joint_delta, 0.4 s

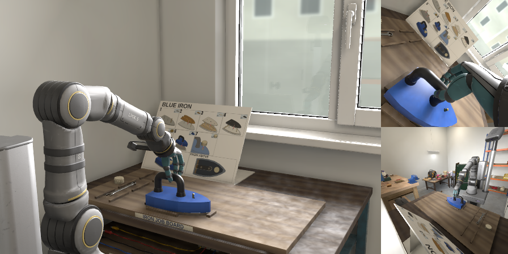R joints 0 -9 -4 125 -1 19 1, 480 -23 115, 15 0 -99, 98 -9 15, 20, tips 13 21 105, 18 54 105, 5 54 105. Torso joints 422. Base. Camera -578 -574 498, 89 42 -19, 42 -91 -1

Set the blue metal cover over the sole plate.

R499501499500501500499520t500488499i500513500m500513500
